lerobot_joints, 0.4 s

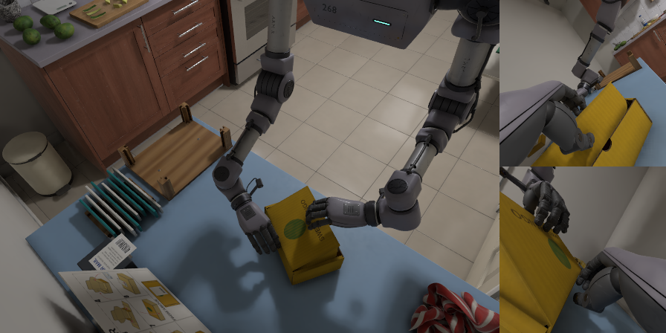R joints 6 -4 64 79 -64 -98, 419 6 64, 15 62 -77, 39 68 62, 12, tips 15 33 125, 22 60 125, 5 60 126, -12 61 121, -31 62 110. L joints -22 4 108 70 -66 -84, 301 87 121, 20 -46 -87, -35 79 -50, 43, tips 14 -21 124, 24 -81 126, 5 -77 124, -14 -82 121, -35 -81 110. Torso joints 736. Base. Camera 781 255 963, -48 -41 -78, -59 80 -6
{"right_j1.pos": 5.8, "right_j2.pos": -4.4, "right_j3.pos": 64.0, "right_j4.pos": 79.3, "right_j5.pos": -63.8, "right_j6.pos": -97.5, "right_grip.pos": 13, "right_thumb_x.pos": 14.6, "right_thumb_y.pos": 32.8, "right_thumb_z.pos": 124.5, "right_index_x.pos": 21.6, "right_index_y.pos": 60.3, "right_index_z.pos": 125.3, "right_middle_x.pos": 5.0, "right_middle_y.pos": 60.3, "right_middle_z.pos": 125.6, "right_ring_x.pos": -12.0, "right_ring_y.pos": 61.2, "right_ring_z.pos": 121.4, "right_little_x.pos": -31.2, "right_little_y.pos": 62.1, "right_little_z.pos": 109.7, "left_j1.pos": -22.3, "left_j2.pos": 3.7, "left_j3.pos": 107.9, "left_j4.pos": 70.3, "left_j5.pos": -65.5, "left_j6.pos": -84.0, "left_grip.pos": 45, "left_thumb_x.pos": 14.0, "left_thumb_y.pos": -21.1, "left_thumb_z.pos": 123.7, "left_index_x.pos": 23.6, "left_index_y.pos": -81.5, "left_index_z.pos": 125.7, "left_middle_x.pos": 5.0, "left_middle_y.pos": -77.2, "left_middle_z.pos": 124.5, "left_ring_x.pos": -13.9, "left_ring_y.pos": -81.9, "left_ring_z.pos": 121.3, "left_little_x.pos": -35.3, "left_little_y.pos": -81.4, "left_little_z.pos": 109.8, "t1.pos": 735.9, "forward.pos": 0.0, "left.pos": 0.0, "turn_left.pos": 0.0}

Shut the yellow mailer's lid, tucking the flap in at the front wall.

{"right_j1.pos": 5.8, "right_j2.pos": -4.4, "right_j3.pos": 64.0, "right_j4.pos": 79.3, "right_j5.pos": -63.8, "right_j6.pos": -97.5, "right_grip.pos": 13, "right_thumb_x.pos": 14.6, "right_thumb_y.pos": 32.7, "right_thumb_z.pos": 124.6, "right_index_x.pos": 21.6, "right_index_y.pos": 61.1, "right_index_z.pos": 125.3, "right_middle_x.pos": 5.0, "right_middle_y.pos": 60.9, "right_middle_z.pos": 124.9, "right_ring_x.pos": -12.2, "right_ring_y.pos": 61.9, "right_ring_z.pos": 122.2, "right_little_x.pos": -31.4, "right_little_y.pos": 62.5, "right_little_z.pos": 109.7, "left_j1.pos": -23.2, "left_j2.pos": 5.8, "left_j3.pos": 107.4, "left_j4.pos": 72.7, "left_j5.pos": -64.6, "left_j6.pos": -85.3, "left_grip.pos": 55, "left_thumb_x.pos": 13.5, "left_thumb_y.pos": -13.0, "left_thumb_z.pos": 124.1, "left_index_x.pos": 23.8, "left_index_y.pos": -85.0, "left_index_z.pos": 125.8, "left_middle_x.pos": 5.0, "left_middle_y.pos": -83.7, "left_middle_z.pos": 124.5, "left_ring_x.pos": -14.0, "left_ring_y.pos": -85.8, "left_ring_z.pos": 121.5, "left_little_x.pos": -35.4, "left_little_y.pos": -84.2, "left_little_z.pos": 109.8, "t1.pos": 735.9, "forward.pos": 0.0, "left.pos": 0.0, "turn_left.pos": 0.0}
